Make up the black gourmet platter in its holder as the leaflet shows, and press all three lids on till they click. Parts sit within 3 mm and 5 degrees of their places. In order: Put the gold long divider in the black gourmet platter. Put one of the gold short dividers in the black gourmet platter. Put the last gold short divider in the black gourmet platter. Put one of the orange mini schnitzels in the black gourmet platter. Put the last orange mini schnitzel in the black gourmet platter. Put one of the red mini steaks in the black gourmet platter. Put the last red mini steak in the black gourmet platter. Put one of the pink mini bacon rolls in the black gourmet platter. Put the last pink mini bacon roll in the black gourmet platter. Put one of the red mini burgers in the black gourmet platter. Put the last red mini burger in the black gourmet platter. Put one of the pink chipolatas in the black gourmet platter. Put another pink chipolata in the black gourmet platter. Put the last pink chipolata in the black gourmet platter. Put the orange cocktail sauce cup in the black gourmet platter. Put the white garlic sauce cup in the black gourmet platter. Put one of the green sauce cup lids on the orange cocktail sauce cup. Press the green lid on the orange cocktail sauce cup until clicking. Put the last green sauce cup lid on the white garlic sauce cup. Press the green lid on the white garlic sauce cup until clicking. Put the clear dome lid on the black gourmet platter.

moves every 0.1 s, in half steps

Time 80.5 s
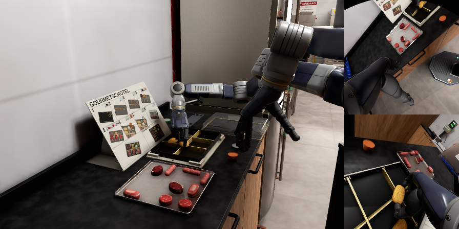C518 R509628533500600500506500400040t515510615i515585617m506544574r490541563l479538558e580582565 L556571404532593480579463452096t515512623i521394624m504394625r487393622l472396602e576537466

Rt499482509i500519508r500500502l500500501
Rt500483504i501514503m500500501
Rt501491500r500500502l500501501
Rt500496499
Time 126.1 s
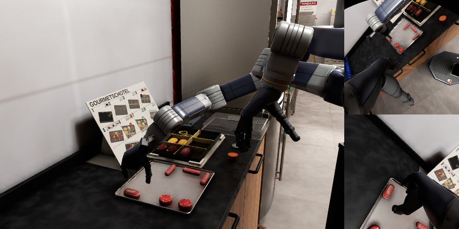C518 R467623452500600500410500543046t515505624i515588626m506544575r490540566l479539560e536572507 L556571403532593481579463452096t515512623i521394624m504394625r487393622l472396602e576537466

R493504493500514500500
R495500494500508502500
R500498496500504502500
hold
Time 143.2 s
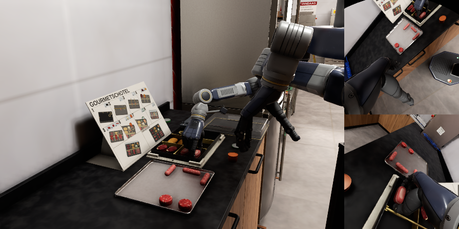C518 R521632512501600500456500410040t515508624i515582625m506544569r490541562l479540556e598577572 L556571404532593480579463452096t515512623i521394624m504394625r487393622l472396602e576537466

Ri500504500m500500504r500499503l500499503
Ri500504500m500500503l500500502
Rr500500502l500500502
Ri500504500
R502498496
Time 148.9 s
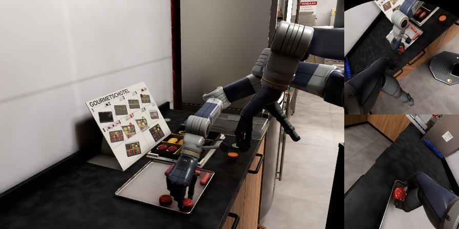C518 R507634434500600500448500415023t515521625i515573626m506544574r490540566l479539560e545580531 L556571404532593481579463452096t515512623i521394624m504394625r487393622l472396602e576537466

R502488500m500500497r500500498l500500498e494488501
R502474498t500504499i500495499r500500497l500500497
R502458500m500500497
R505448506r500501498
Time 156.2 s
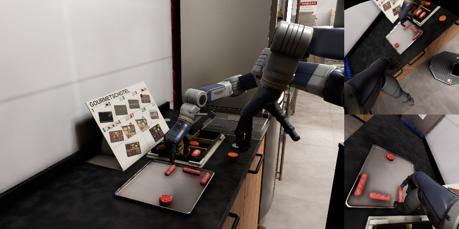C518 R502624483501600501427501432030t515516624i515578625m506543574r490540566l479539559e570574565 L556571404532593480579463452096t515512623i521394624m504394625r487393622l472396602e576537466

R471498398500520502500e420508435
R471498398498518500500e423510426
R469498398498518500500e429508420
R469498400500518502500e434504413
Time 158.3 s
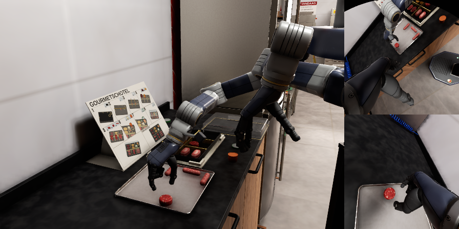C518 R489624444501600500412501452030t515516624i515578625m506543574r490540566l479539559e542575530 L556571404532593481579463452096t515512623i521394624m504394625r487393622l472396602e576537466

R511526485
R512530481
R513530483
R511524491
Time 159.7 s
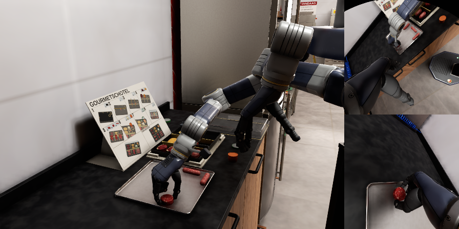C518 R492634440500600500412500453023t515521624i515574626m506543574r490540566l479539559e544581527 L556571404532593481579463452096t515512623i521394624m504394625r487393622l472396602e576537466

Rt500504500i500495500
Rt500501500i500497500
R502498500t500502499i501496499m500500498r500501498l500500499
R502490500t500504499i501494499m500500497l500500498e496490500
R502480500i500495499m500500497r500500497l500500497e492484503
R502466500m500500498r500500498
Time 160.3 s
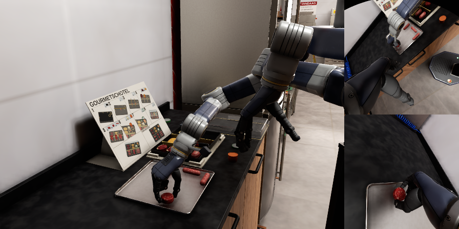C518 R492633440500600500412500453022t515521624i515572625m506544571r490541564l478539557e543579527 L556571404532593481579463452096t515512623i521394624m504394625r487393622l472396602e576537466

R502456500m500500498
R502442498r499501499
R502432498
R502436498e486468501
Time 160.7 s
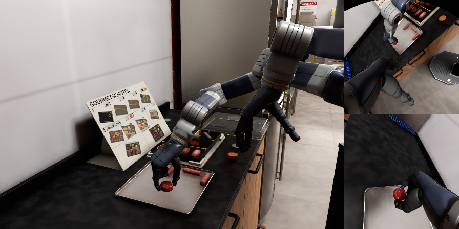C518 R492622440500600500412500453022t515521624i515572625m506544569r490541562l478539556e541575528 L556571404532593481579463452096t515512623i521394624m504394625r487393622l472396602e576537466

R502448500e488470501
R502462500e492480501
R502474500e496490498
Re498494498
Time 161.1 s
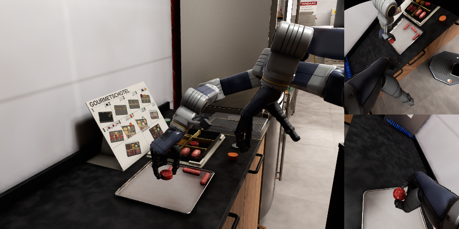C518 R492612440500600500412500453021t515521624i515571625m506544569r490541562l478539556e539570528 L556571404532593481579463452096t515512623i521394624m504394625r487393622l472396602e576537466

R502496498
hold
hold
hold
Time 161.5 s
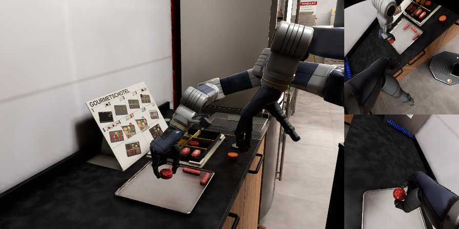C518 R492611440500600500412500453021t515522624i515571625m506544569r490541562l478539556e539569528 L556571404532593481579463452096t515512623i521394624m504394625r487393622l472396602e576537466

B498496500
B492486500
R504498504 B484472501
B479462501
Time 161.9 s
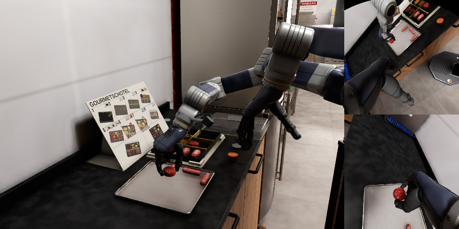C518 R496612447500600501412501452021t515522624i515571625m506544569r490541562l478539556e542569534 L560572410532593481579463452096t515512623i521394624m504394625r487393622l472396602e579537473

B477457501
B478460500
B482469500
B490483500
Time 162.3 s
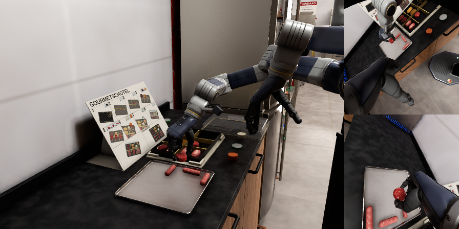C518 R505611467500600499412499452021t515522624i515571625m506544569r490541562l478539556e550569552 L569571431531593480579463452096t515512623i521394624m504394625r487393622l472396602e587537490

hold
hold
hold
hold
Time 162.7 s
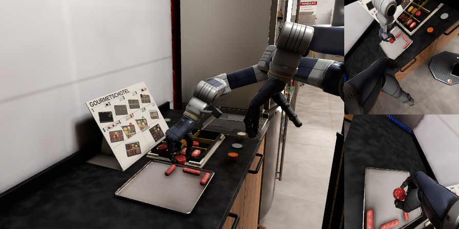C518 R504612463500600500412500452021t515522624i515571625m506544569r490541562l478539556e550569552 L567572427532593481579463452096t515512623i521394624m504394625r487393622l472396602e587537491

hold
hold
hold
hold
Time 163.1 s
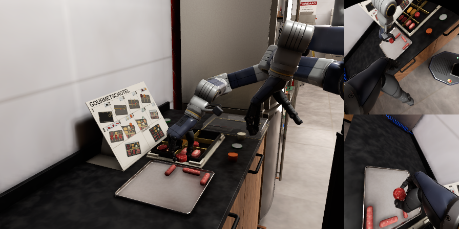C518 R504611466500600500412500452021t515522624i515571625m506544569r490541562l478539556e551569553 L568571429532593480579463452096t515512623i521394624m504394625r487393622l472396602e588537491

hold
hold
R512502519500496500500
R520506542500490500500
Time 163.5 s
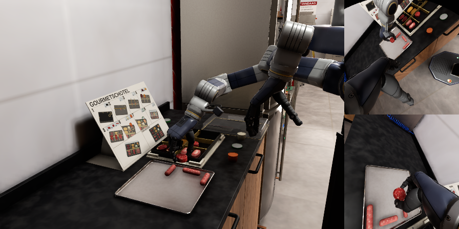C518 R505612466500600500413500451021t515522624i515571625m506544569r490541562l478539556e551570555 L568571428532593481579463452096t515512623i521394624m504394625r487393622l472396602e588537491

R528512568500484500500
R535516585500478500500e552514588
R538518595500476500500e564510595
R541518597500476500500e576510592
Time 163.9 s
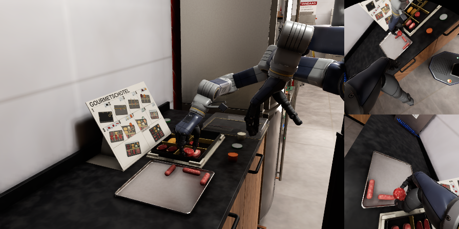C518 R513616487500600500423500437021t515522624i515571625m506544569r490541562l478539556e563573573 L568571429532593481579463452096t515512623i521394624m504394625r487393622l472396602e588537491

R543518597500474500500e583508583
R541520597500474498500e587504575
R541520599500474498500e588498565
R541518599502474500500e589496557
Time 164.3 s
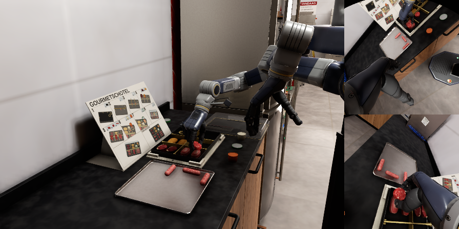C518 R522620509500600499437499423021t515522624i515571625m506544569r490541562l478539556e583574590 L568571429532593481579463452096t515512623i521394624m504394625r487393622l472396602e588537491

R539518597502476500500e586496545
R538518593500476498500e581498533
R533516583500478498500e568498522
R528514568502482500500
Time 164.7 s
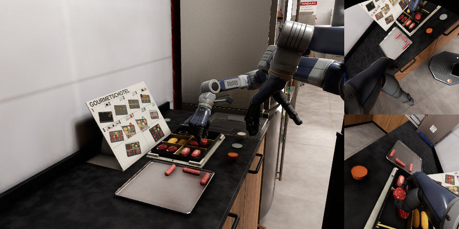C518 R530624529500600499450499413021t515522624i515571625m506544569r490541562l478539556e602574598 L568571429532593481579463452096t515512623i521394624m504394625r487393622l472396602e588537491

R520510546502486500500
R514504527
R507500513502496500500
hold
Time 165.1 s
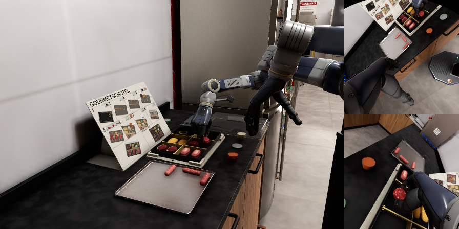C518 R532625535500600500455500411021t515522624i515571625m506544569r490541562l478539556e608575599 L568571429532593481579463452096t515512623i521394624m504394625r487393622l472396602e588537491

hold
hold
hold
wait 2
R502508498
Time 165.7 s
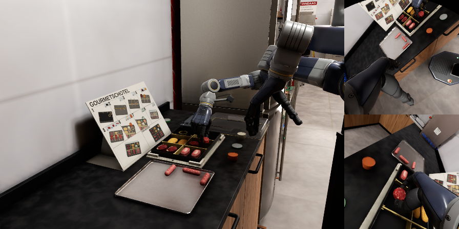C518 R532626535500600500455500411021t515522624i515571625m506544569r490541562l478539556e608574599 L568571429532593481579463452096t515512623i521394624m504394625r487393622l472396602e588537491

R502518498
R502522498
R502522498
R502518498
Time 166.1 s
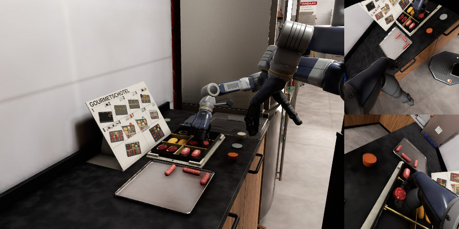C518 R532631535500600500455500411021t515522624i515571625m506544569r490541562l478539556e608577597 L568571429532593481579463452096t515512623i521394624m504394625r487393622l472396602e588537491

R502514498
R504508498
hold
R502498498
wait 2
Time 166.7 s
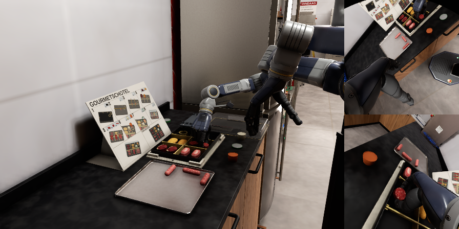C518 R532633535500600500455500411021t515522624i515571625m506544569r490541562l478539556e608578597 L568571429532593481579463452096t515512623i521394624m504394625r487393622l472396602e588537491

Ri500498500
Rt500501500i500499500
Rt500499500i500501500
Rt500497500i500502500
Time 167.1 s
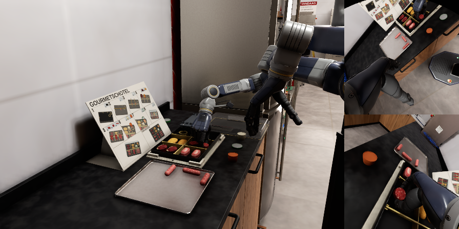C518 R532632535500600500455500411022t515521624i515572625m506544569r490541562l478539556e608578597 L568571429532593481579463452096t515512623i521394624m504394625r487393622l472396602e588537491

Rt500496500i500503500
Rt500496500i500504500
Ri500504500m500500502r500500501l500500501
Rt500498500m500500503r500500502l500500502
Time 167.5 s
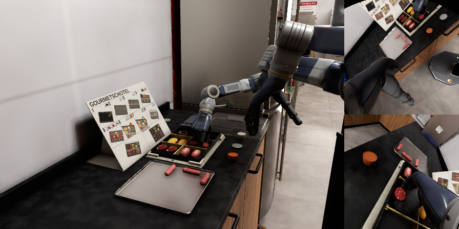C518 R532632535500600500455500411028t515517624i515577625m506543570r490541562l478539557e608578597 L568571429532593481579463452096t515512623i521394624m504394625r487393622l472396602e588537491

Rm500500504r500499503
Rr500500502l501500502
R502496498m500500502r500500502
R502488498l501500501e496490504
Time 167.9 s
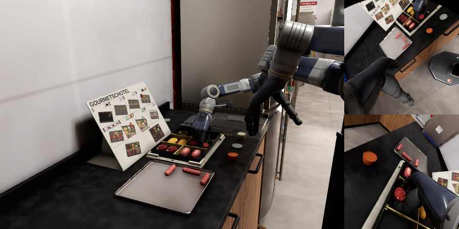C518 R532632535500600500455500411029t515516624i515577625m506543574r490541565l479539559e608578597 L568571429532593481579463452096t515512623i521394624m504394625r487393622l472396602e588537491

R504478498e495484506
R504470498
R502464498
R502470498
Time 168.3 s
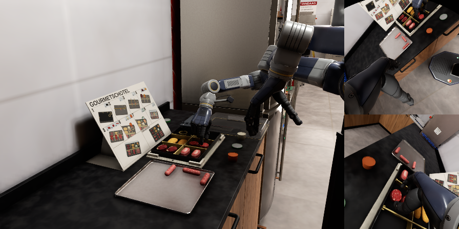C518 R532625535500600500455500410029t515516624i515577625m506543574r490541566l479539559e608575598 L568571429532593481579463452096t515512623i521394624m504394625r487393622l472396602e588537491

R502478498
hold
R502496498
hold
hold
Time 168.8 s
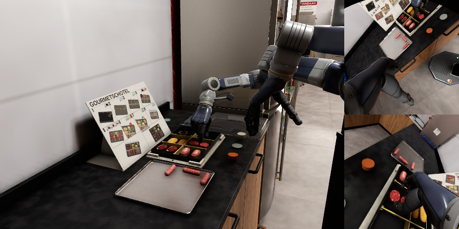C518 R532624535500600500455500411029t515516624i515577625m506543574r490541566l479539559e607574599 L568571429532593481579463452096t515512623i521394624m504394625r487393622l472396602e588537491

R495498488498510500500t500505500i500495500
R486498477498522500500
R475500464498536502500i500495500
R466500453496546504500t500503500i500495500
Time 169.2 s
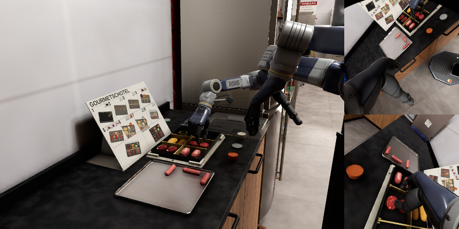C518 R528624530499600499441499419023t515521624i515573625m506543574r490541566l479539559e605575598 L568571429532593481579463452096t515512623i521394624m504394625r487393622l472396602e588537491

R463498447495552506500t500503500i500495500
R461498443495556506500t500503500
R459498441495558508500t500503500
R459498441497558508500i501496499m500500499
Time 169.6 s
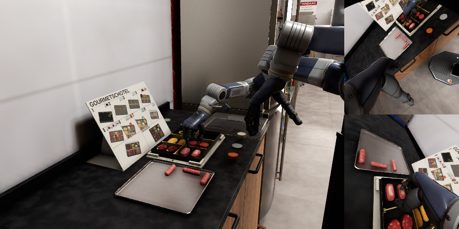C518 R519624518494600496414493450017t515524624i515568625m507543574r490541566l479539559e597583591 L568571429532593481579463452096t515512623i521394624m504394625r487393622l472396602e588537491

R459498441499558508500i500499500m499500500
R459498441499558508500t500502500i500497500
R459498441499558508500i500498500m500500498r500500498l500500499e430538414
R459500443501556510500t500501500i500501500m500500501r500499500l500500501e424520410
